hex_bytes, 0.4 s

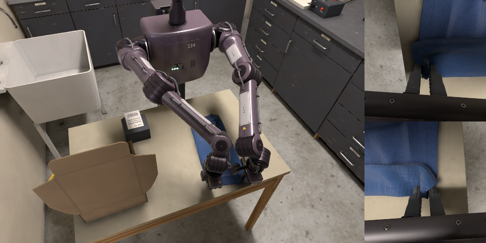R 116 943 508, -4 99 16, 21 17 -96, 12. L 272 943 529, -4 98 17, -20 -17 96, 13. Base. Camera 1759, 0 74 67, 100 0 0

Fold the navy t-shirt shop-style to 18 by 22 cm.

7FF7DE800859809817F228028187F77D57FE7FFF09800800800
